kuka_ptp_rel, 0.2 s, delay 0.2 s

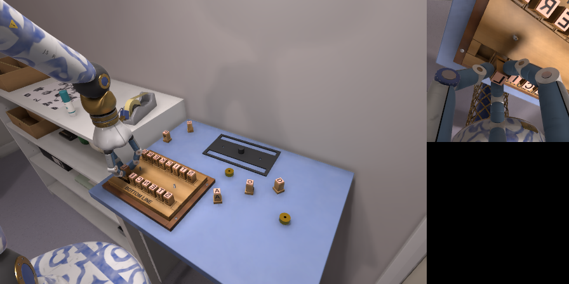R joints -69 28 -38 117 24 43 105, 378 239 72, 0 -1 -100, 1 -100 1, 15, tips 0 -14 145, 15 8 146, -14 7 146. Torso joints 512. Base. Camera 131 -263 510, 64 49 -60, 57 -82 -6

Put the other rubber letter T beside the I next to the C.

PTP_REL {A1 0.72, A2 0.95, A3 0.82, A4 0.30, A5 0.94, A6 -1.17, A7 -0.79}
GRIP(0.6)
